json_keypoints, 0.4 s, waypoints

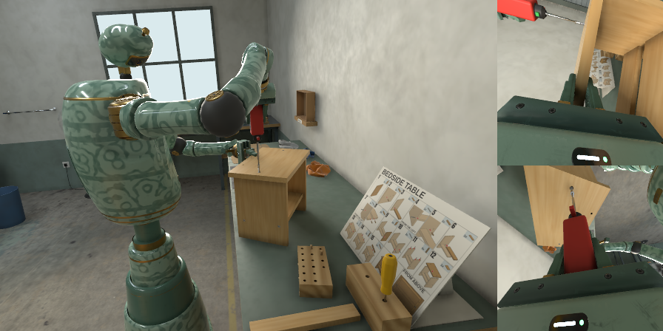R 412 -186 1287, 12 48 -87, -97 25 1, 42. L 472 -3 1091, 18 -98 0, 0 0 -100, 18. Base. Camera 73 -1051 1443, 31 89 -32, 93 -35 -7
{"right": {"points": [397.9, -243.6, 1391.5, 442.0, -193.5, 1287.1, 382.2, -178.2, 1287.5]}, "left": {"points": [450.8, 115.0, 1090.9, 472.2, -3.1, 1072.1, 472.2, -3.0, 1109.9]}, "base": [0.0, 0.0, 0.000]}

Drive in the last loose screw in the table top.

{"right": {"points": [398.4, -243.4, 1385.0, 437.5, -192.0, 1280.6, 387.9, -179.0, 1281.0]}, "left": {"points": [450.5, 115.1, 1090.7, 471.8, -3.0, 1080.6, 471.8, -3.0, 1100.6]}}
